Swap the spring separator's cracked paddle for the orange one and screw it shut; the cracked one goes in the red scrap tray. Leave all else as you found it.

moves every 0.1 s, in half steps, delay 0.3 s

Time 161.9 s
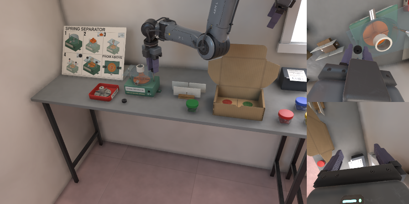C535 R628596532478594526534483593094e696590463 L490647526500600500427500568034e550591463

L499500502500392500500e485496511
L500500500500392500500e491498505
L500500500500392500500e496500500
L500500500500392500500e498500499
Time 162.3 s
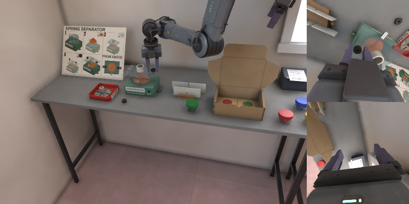C535 R628596532478594526534483592094e696590463 L490647526500600500400500502034e545590465

L500500500500416500500
L500500500500462500500
L500500500500492500500
hold
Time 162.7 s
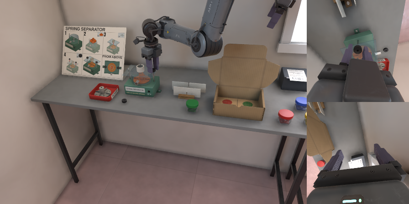C535 R628596532478594526534483593094e696591463 L490647526500600500437500423034e544590466

hold
L500500500500500500485
hold
hold
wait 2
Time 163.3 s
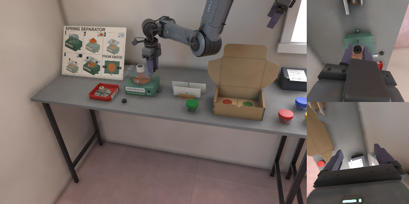C535 R628596532478594526534483592094e696591463 L490647526500600500444500417034e544590466

hold
L500500500500524500500
L500500500500568500490
L500500500500598500500
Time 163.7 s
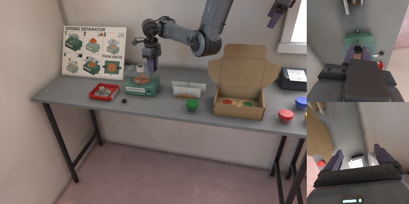C535 R628596532478594526534483592094e696591463 L490647526500600500444500417025e544590466

L500500500500608500500
L500500500500608500500
L500500500500608500500
L500500500500608500500
